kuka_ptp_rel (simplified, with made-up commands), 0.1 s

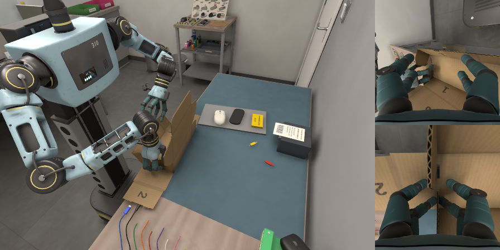R joints 31 32 -52 111 44 -103 -36, 399 -123 828, 1 0 -100, -3 100 0, 30, tips 19 -23 131, 19 23 131, -19 7 128, -19 -7 128. L joints 19 47 -41 133 76 -74 -37, 304 34 924, -9 -66 -75, 9 74 -67, 84, tips 18 50 131, 19 -50 131, -19 -50 131, -19 50 131. Torso joints 712. Base. Camera 725 -505 1467, -32 67 -67, 92 38 -6

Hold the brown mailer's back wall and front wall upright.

R: PTP_REL {A1 0.01, A2 -0.08, A3 -0.06, A4 -0.25, A5 -0.07, A6 0.16, A7 -0.10}
R: GRIP(30.2)
L: PTP_REL {A1 -4.98, A2 2.55, A3 2.38, A4 0.70, A5 3.95, A6 4.40, A7 -4.95}
